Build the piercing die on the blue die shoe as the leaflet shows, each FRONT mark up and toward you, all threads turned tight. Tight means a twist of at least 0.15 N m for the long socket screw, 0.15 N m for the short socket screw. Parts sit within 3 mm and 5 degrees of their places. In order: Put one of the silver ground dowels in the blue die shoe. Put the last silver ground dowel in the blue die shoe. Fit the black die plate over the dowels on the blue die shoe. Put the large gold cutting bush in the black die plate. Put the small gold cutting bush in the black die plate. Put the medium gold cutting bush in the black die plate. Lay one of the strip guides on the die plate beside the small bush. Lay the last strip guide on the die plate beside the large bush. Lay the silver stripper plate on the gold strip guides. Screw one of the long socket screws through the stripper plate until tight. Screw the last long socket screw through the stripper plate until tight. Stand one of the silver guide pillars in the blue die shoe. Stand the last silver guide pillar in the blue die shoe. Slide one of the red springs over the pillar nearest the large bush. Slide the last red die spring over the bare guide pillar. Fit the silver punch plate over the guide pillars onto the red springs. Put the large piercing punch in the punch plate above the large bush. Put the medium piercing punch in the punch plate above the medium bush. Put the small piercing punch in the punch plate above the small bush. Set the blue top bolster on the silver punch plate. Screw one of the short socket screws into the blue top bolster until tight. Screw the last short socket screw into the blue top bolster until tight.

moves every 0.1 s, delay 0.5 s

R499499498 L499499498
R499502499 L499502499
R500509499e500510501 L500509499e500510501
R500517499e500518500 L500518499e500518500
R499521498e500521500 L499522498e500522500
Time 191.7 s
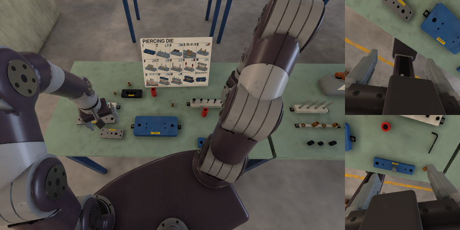C561 R569659360499600499592501538094e551548321 L432660329500600501592500539094e438546287 E477561

R499521498e500521500 L499521498e500521501
R500517498e499519499 L500518498e500519499
R500509499e499513497 L500510498e501513497
hold
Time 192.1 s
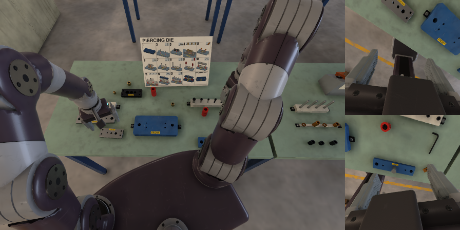C561 R569660360499600499592501538094e551547321 L432660329500600501592500539094e438545288 E477561

R499499498
hold
hold
hold
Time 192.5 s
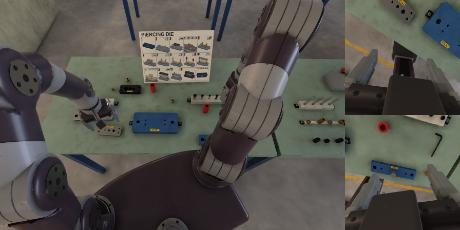C561 R569660360499600499592501538094e551547321 L432660328500600501592500539094e438546288 E477561

B503502496
B512506484
B524511469
B535517454
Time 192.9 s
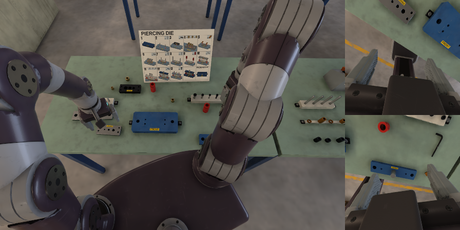C561 R569659360499600499592501538094e551548321 L432660329500600501592500539094e438546287 E477561

B544521443
B549523436
B551523433
B549522436
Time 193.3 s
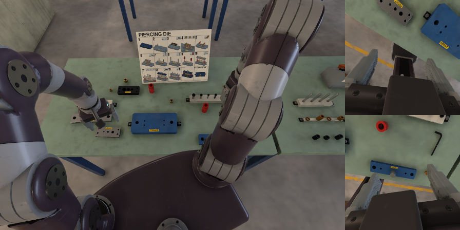C561 R568659361499600500592501538094e549548322 L431659329500600501592500539094e437546287 E477561

B544520443
B536516453
B524511468
B511506484
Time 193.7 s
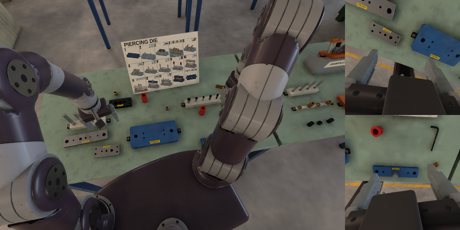C561 R569659360500600499592501538094e552548320 L432660329500600501592499539094e440546284 E477561

hold
hold
hold
hold
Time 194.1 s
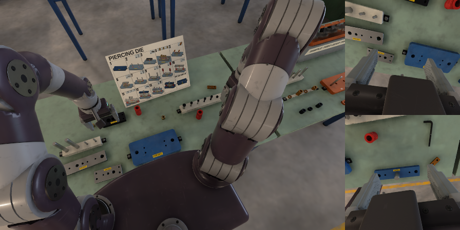C561 R569659359500600499592501538094e552548319 L432660328500600500592500539094e440546284 E477561

hold
hold
hold
hold
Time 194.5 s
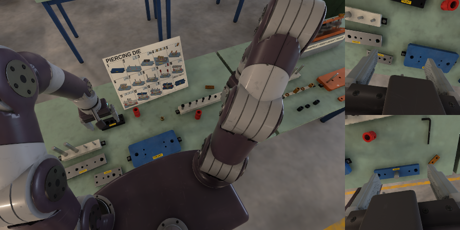C561 R569659360499600500592501538094e550547321 L432659328500600501592500539094e437546288 E477561

hold
hold
E512500
E537500
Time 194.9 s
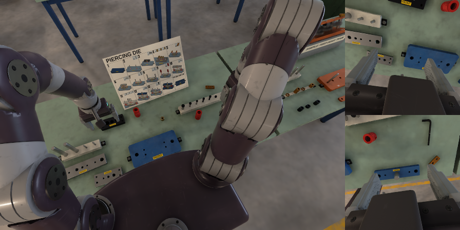C561 R569659360500600499592501538094e551548320 L432660328500600500592500539094e438546287 E477561

E565500
E580500
E573500
E547500
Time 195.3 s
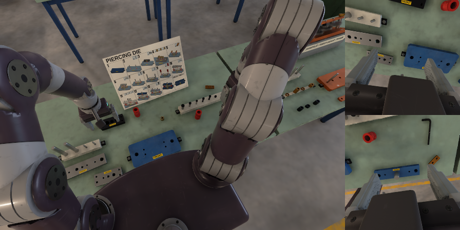C561 R570659359499600499593501537094e552548320 L433660329500600501593500538094e438546288 E478561

hold
hold
hold
hold
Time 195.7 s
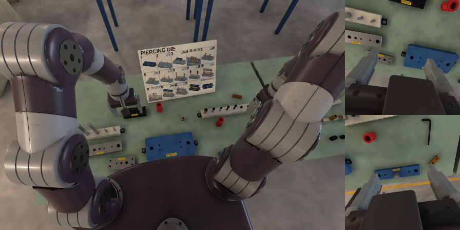C561 R600659337499600499599501512094e572548304 L460660344500600501599500513094e454546302 E493561

hold
hold
L485505502500496500460
L470511506500492500460
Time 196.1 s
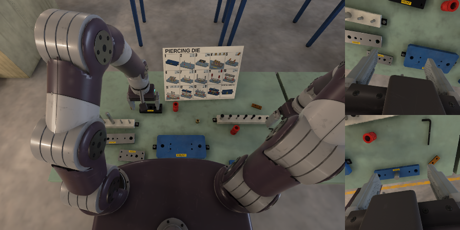C561 R612659325499600499600501501094e580548295 L473660348500600501600500501094e463546307 E499561

L460519508500491500460
L456528509500490500470
L458536509500490500500
L463541507500492501500
L473544504500494501500
L481545503501495501500
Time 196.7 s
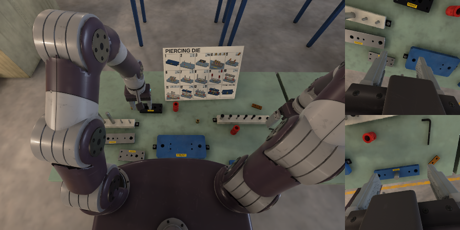C561 R612659325499600500600501501094e580548295 L466662350500600500600500507054e459548310 E499561

L489537501501497501500
L496526499
L499514499
hold
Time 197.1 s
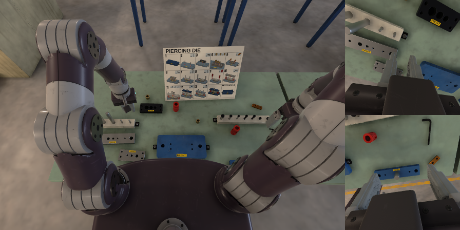C561 R612659325499600500600501501094e580548295 L449677354501600499598499521024e450559321 E499561

hold
hold
hold
hold
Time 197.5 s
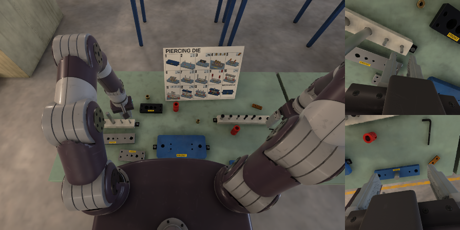C561 R612659325499600500600501501094e580548295 L444694355500600499597500525024e446572329 E499561

L499499499
hold
L499499498
hold
L499499499
hold
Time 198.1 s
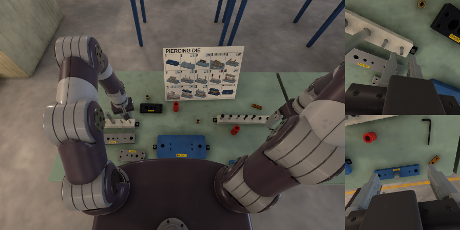C561 R612659325499600499600501501094e580548295 L444695355500600500597500525024e446573329 E499561

L499505499501500500500
L499516498
L499523497501499500500
L500524498
L500517499
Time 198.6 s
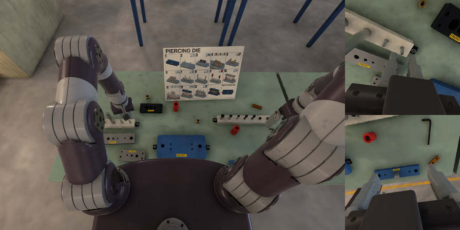C561 R612659325499600499600501501094e580548295 L444695355500600500597500525024e446573329 E499561

hold
L499500498
hold
L500499499501500500476
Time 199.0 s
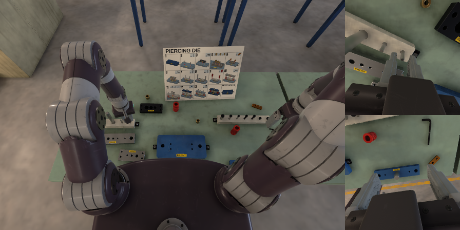C561 R612659325499600500600501501094e580548295 L443702354500600501596500526024e445578331 E499561

hold
hold
L499500499
hold
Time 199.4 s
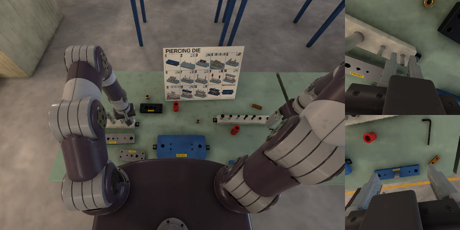C561 R612659325499600500600501501094e580548295 L443706354500600501596500526024e445582333 E499561

hold
L499491499
L500481499
L505476497500499500500
L512475494499498500500
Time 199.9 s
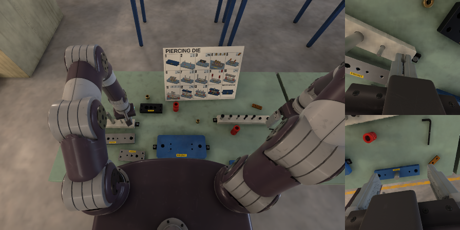C561 R612659325499600499600501501094e580548295 L443706354500600502596500526007e445582333 E499561

L526478488499494499500
L541481484500491499500
L549487482500491500500
L551492481499492500500
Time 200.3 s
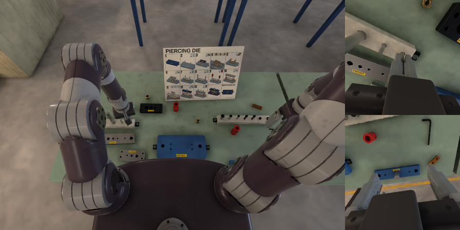C561 R612659325499600499600501501094e580548295 L444702354500600502596500526007e445578331 E499561

L552494481499492499500
L551496481499491498500
L551498480500491499500
L550499478500492499500
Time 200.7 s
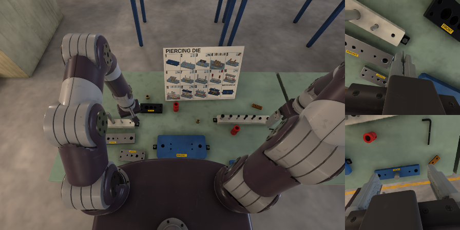C561 R612659325499600499600501500094e580548295 L455692350500600502594500534007e454568326 E499561

L549500475500492499500
L549502473499492499500
L548503472499492499500
L547504471500491499500
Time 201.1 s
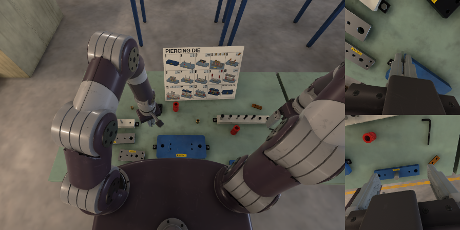C561 R612659325499600499600501500094e580548295 L478689342499600501589500546007e471565321 E499561

L546507473500490498500
L544509476499491498500
L532512482499493499500
L519514490500496499500
